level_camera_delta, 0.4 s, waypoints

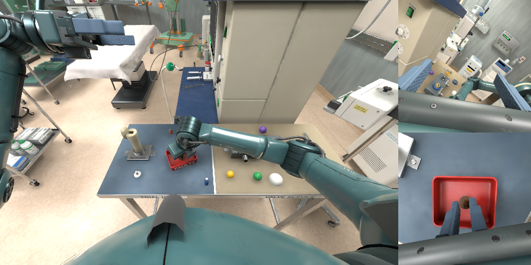R -68 497 361, -20 94 28, 80 -1 60, 18. L -159 89 373, 98 7 21, 22 -39 -89, 110. Base. Head -9 46. Camera 537, 0 72 69, 100 0 0

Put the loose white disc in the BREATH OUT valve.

R438459468501485501524 L500500500 B500500500
